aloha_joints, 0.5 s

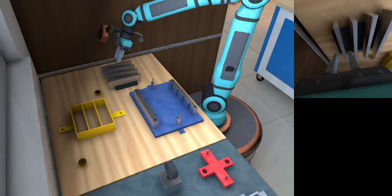R joints 58 -10 122 18 50 -47, 393 -429 82, 37 -14 -92, 36 93 0, 31. Camera 1054 467 765, -53 -54 -66, -71 70 0
[1.010, -0.174, 2.132, 0.319, 0.872, -0.814, 0.28]

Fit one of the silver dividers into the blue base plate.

[0.993, -0.132, 2.173, 0.331, 0.798, -0.824, 0.28]
